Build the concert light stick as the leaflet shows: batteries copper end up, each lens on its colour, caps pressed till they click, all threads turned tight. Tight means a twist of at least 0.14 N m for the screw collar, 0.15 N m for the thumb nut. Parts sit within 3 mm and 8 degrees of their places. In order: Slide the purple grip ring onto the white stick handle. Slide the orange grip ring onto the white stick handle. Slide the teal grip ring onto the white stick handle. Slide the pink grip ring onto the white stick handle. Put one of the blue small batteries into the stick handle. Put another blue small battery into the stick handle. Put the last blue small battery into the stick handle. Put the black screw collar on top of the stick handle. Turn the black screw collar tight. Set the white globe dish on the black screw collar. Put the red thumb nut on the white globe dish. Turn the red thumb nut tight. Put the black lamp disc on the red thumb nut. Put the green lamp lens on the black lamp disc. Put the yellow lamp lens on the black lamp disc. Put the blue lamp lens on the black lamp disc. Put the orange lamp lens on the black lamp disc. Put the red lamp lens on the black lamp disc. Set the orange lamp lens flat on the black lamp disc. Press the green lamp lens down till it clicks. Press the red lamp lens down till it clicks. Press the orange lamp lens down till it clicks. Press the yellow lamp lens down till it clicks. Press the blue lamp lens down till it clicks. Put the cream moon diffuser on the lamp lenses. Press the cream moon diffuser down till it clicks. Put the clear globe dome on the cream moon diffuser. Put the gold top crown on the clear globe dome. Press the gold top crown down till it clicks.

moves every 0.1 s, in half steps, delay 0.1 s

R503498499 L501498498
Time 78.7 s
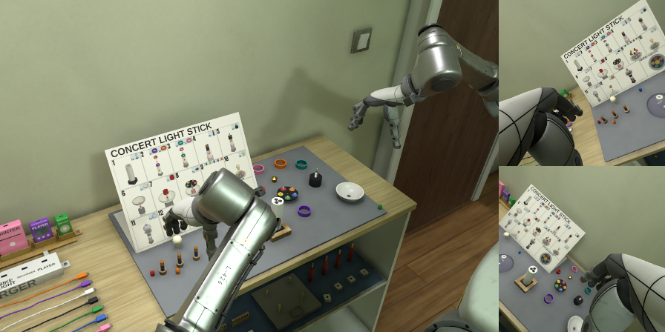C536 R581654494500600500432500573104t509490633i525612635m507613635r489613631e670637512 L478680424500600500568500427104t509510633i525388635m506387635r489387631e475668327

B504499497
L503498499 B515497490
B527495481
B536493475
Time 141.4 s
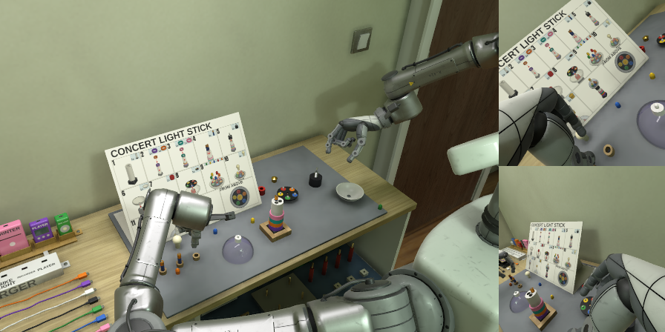C536 R571694532458571444420500560033t513517634i517585635m507547580r489543571e666601513 L466722468498600505533505406013t515470634i517428636m507453580r489456571e462675357

L440518461500490500500
L459512473500494500500
L480504486
hold
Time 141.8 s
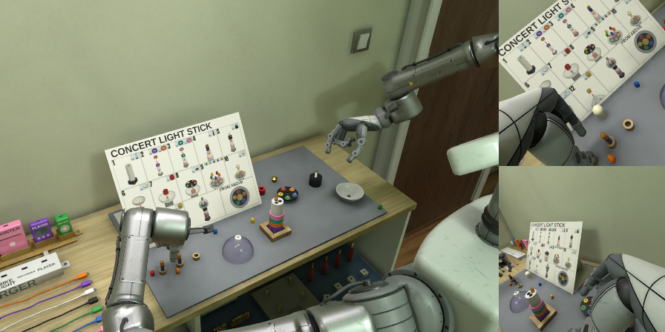C536 R571694531458571444420500560033t513517634i517585635m507547580r489543571e666601513 L455726460498600505539505408013t515470634i517428636m507453580r489456571e463674348

hold
hold
hold
hold
L504498501
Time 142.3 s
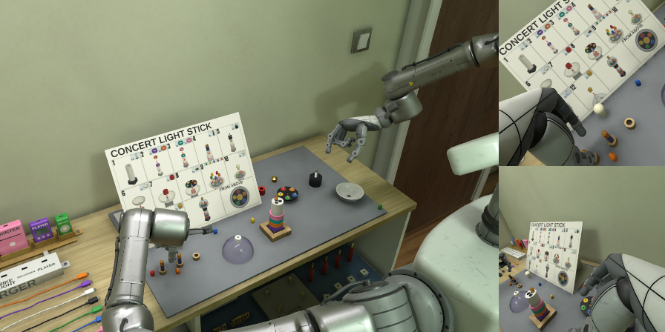C536 R571694532458571444420500560033t513517634i517585635m507547580r489543571e666601513 L454726460498600505539505408013t515470634i517428636m507453580r489456571e463674347

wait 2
L503498499
hold
L504498501
L512504513
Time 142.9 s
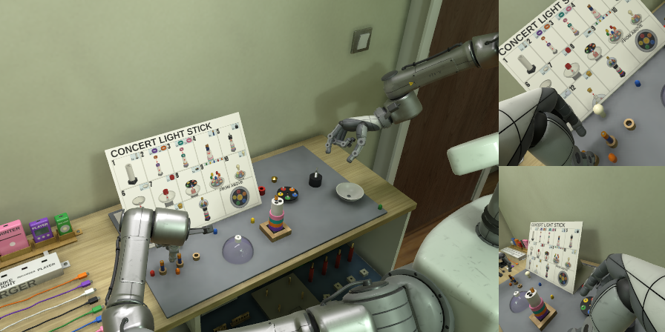C536 R571694532458571444420500560033t513517634i517585635m507547580r489543571e666601513 L455726460498600505539505408013t515470634i517428636m507453580r489456571e463674348

L518514525
L521524528
L518528525
L512528513
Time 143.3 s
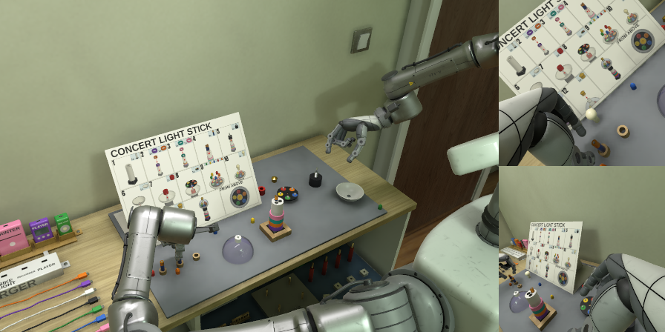C536 R571694532458571444420500560033t513517634i517585635m507547580r489543571e666601513 L458730466498600504539505408013t515470634i517428636m507453580r489456571e463677352

L507524503
L503514499
hold
L501498498
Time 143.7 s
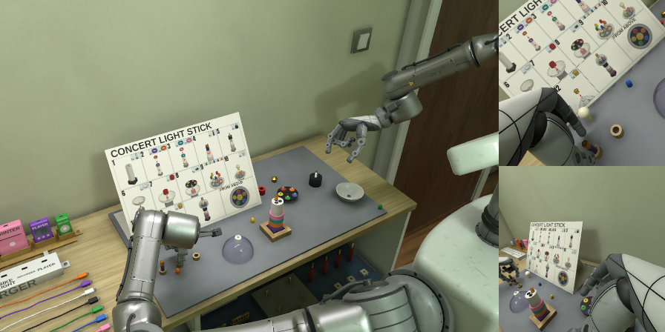C536 R571694532458571444420500560033t513517634i517585635m507547580r489543571e666601513 L459735467498600505539505408013t515470634i517428636m507453580r489456571e463680354

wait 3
Lt501498500i500504500
Lt501496500i500505500
Li500505500
Lt500497501i500506500
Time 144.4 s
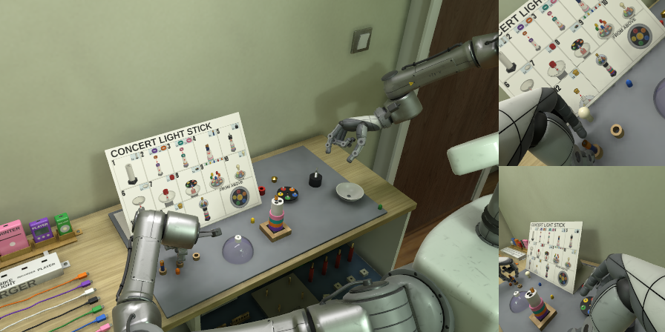C536 R571694532458571444420500560033t513517634i517585635m507547580r489543571e666601513 L459734467498600505539505408008t516467634i517432636m507453580r489456571e463680354

Lt500497500i500505500
Lt501496500i501506500
Lt501495500i501506500
Li501506500
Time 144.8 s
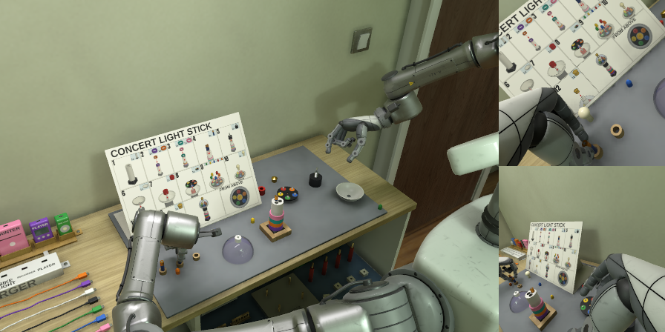C536 R571694532458571444420500560033t513517634i517585635m507547580r489543571e666601513 L459734467498600505539505408001t516463634i517438636m507453580r489456571e463680354

Lt500498499i500504498
Lt500493497i501509496m500500498r500500499
Lt501487495i502513494m500500496r500500497
Lt501485495i502513495
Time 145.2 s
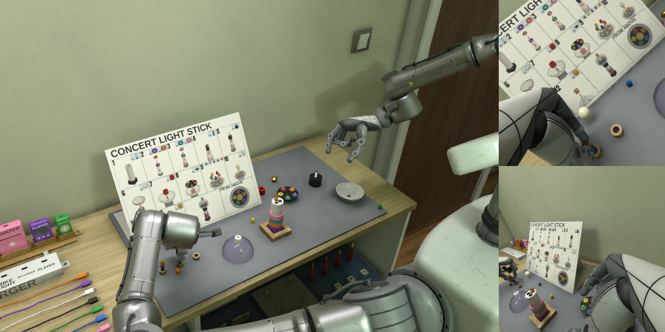C536 R571694532458571444420500560033t513517634i517585635m507547580r489543571e666601513 L459734467498600505539505408000t516463634i518441635m507453579r489456570e463680354

L504486500t501486495m500500497r500500497
L510466502t501486495m500500497r500500497
L529452514500506500500t501487496m500500497r500500497
L556450527500512500500t501487496m500500497r500499497
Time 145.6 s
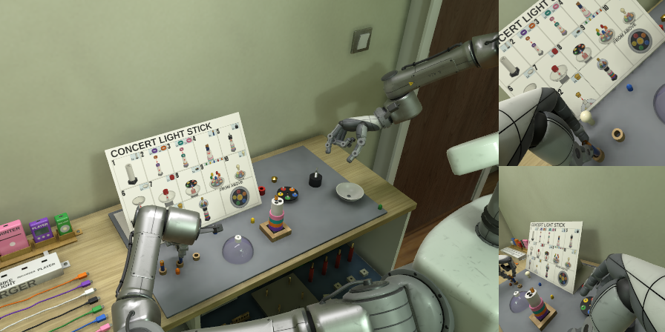C536 R571694532458571444420500560033t513517634i517585635m507547580r489543571e666601513 L460730467498600505539505408000t517462634i517441635m507453574r489456566e463678354

L576452537498516499500t501487496m500500497r500499497
L585452540498516499500t501487496m500500497r500499497
L585452540500516500500t501487496m500500497r500499497
L585452540500518500500t501487496m500500497
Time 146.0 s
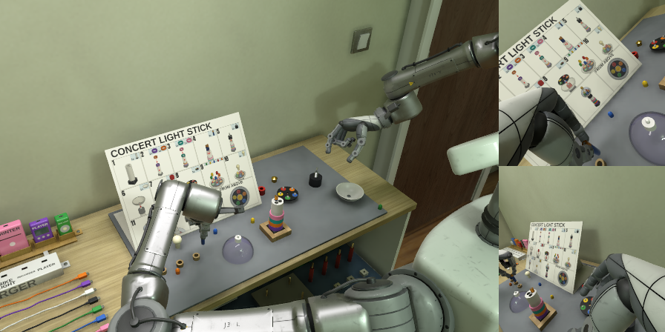C536 R571694532458571444420500560033t513517634i517585635m507547580r489543571e666601513 L477720476498600504528505404000t517462634i518441635m507453571r489455562e462676363

L587450541500518500500t501487496m500499498r500499498e506498571
L585452540500518500500t501487496m500499498r500499499e511500575
L587452541500518500500t501487496
L585452540501518498500t501487496
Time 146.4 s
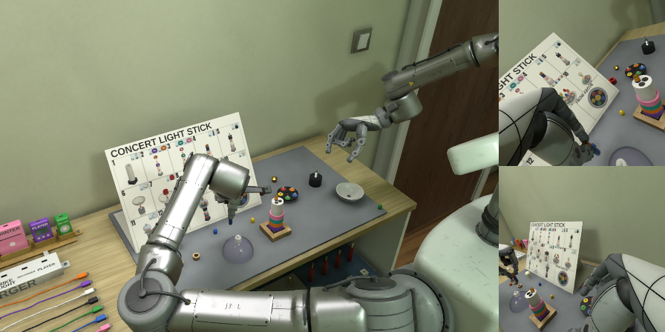C536 R571694532458571444420500560033t513517634i517585635m507547580r489543571e666601513 L495710485499600504515505401000t517462634i518441635m507452568r489454560e463675378

L585452540501518498500t501487496
L587452541500518500500t501487496
L587460541500518500500t501487496
L586474543501518498500t501487496
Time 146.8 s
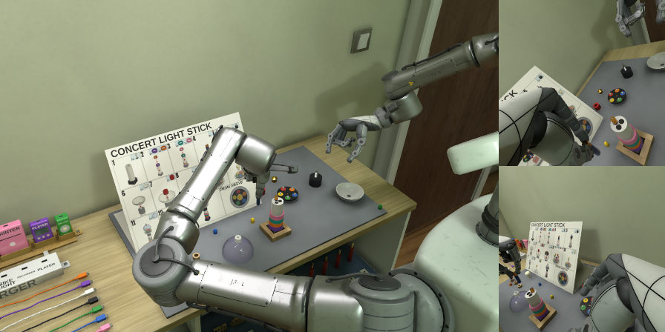C536 R571694532458571444420500560033t513517634i517585635m507547580r489543571e666601513 L514700495499600504501504400000t517462634i518441635m507451568r489453560e467671395

L574490536501518498500t501487496
L549508522500516500500t501487496
L525512508502510501500t501487496
L506506500503504499500t501487496
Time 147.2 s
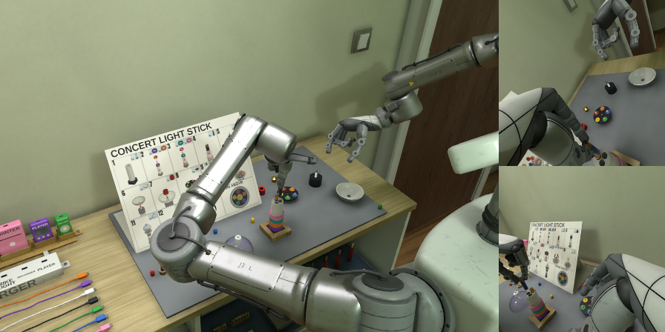C536 R571695532457571444420500560033t513517634i517585635m507547580r489543571e666601513 L527699502500600504489504401000t517462634i518441635m507451568r489453560e472670408

Lt501487496
Lt501487496
Lt501487496
Lt501487496
Lt501487496
L498500495t501487496
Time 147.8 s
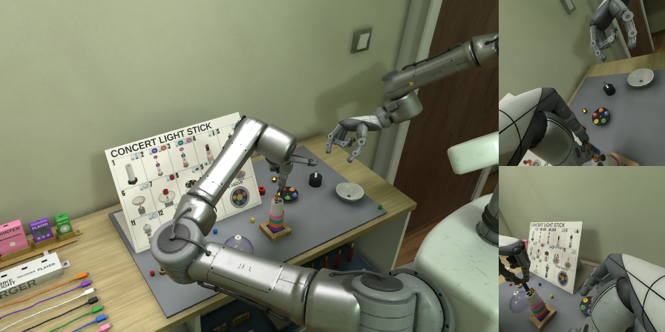C536 R571694532457571444420500560033t513517634i517585635m507547580r489543571e666601513 L528700502500600505488505401000t517462634i518441635m507451568r489453560e473671408

Lt501487496
Lt501487496
Lt501487496
Lt501487496
Lt501487496
L499500497t501487496
L499504497498500499500t501487496
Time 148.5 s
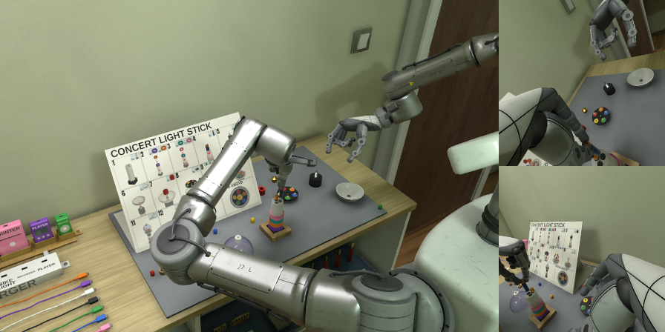C536 R571694532457571444420500560033t513517634i517585635m507547580r489543571e666601513 L527700502501600505488505401000t517462634i518441635m507451568r489453560e472671408

L499514497t501487496
L499522497t501487496e506522502
L501522498t501487496
L501516498t501487495
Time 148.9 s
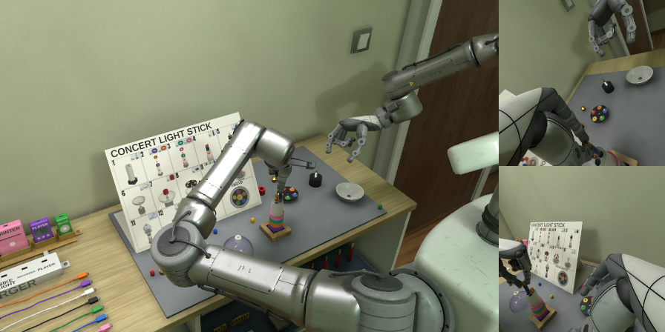C536 R571694532457571444420500560033t513517634i517585635m507547580r489543571e666601513 L527703502501600504488504401000t517462634i518441635m507451568r489453560e473673408

L500508496t501487495
Lt501487496
Lt501487496
Lt501487496
